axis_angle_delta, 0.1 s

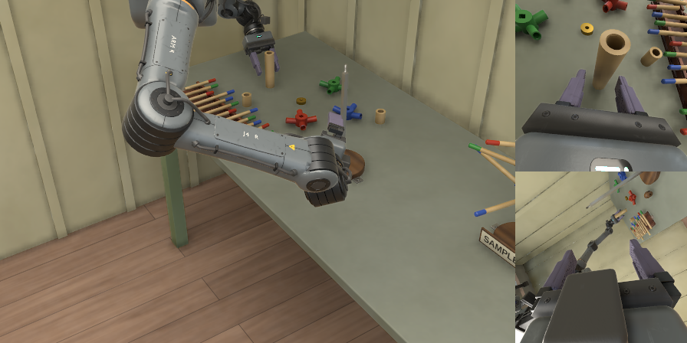R 309 -307 332, 11 98 -18, -33 -14 -93, 94. L 207 530 54, 28 -73 -62, -93 -36 0, 52. Base. Camera 167 -1527 1156, 0 80 -59, 100 -2 -3

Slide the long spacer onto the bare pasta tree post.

right position: 0.0 0.0 0.0
left position: 0.5 -1.3 -1.2
base: 0.0 0.0 0.0
